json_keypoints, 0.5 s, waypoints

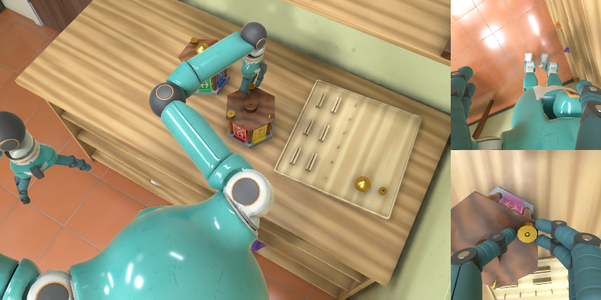R 451 -464 143, 0 1 -100, 49 -87 0, 25, tips 0 -21 145, 12 20 146, -12 20 146. L 300 146 377, 0 0 -100, 0 -100 0, 126, tips 0 75 145, 12 -74 147, -12 -74 147. Base. Camera -225 -51 1257, 41 -19 -89, -47 -88 -3
{"right": {"points": [450.7, -464.6, 262.6, 440.1, -444.4, 142.7, 462.0, -483.2, 142.5], "thumb": [0.0, -21.4, 145.2], "index": [11.5, 20.1, 146.5], "middle": [-11.5, 20.3, 146.3]}, "left": {"points": [299.9, 145.8, 496.5, 300.2, 72.9, 376.5, 300.1, 219.0, 376.6], "thumb": [0.0, 75.1, 145.4], "index": [11.5, -74.1, 146.5], "middle": [-11.5, -74.1, 146.5]}, "base": [0.0, 0.0, 0.000]}

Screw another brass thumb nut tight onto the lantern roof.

{"right": {"points": [450.2, -465.4, 263.7, 428.2, -466.9, 143.6, 472.6, -463.6, 143.7], "thumb": [0.0, -20.8, 145.2], "index": [11.5, 20.2, 146.4], "middle": [-11.5, 21.0, 146.2]}, "left": {"points": [299.6, 145.9, 496.5, 299.9, 73.0, 376.4, 299.9, 219.1, 376.5]}}
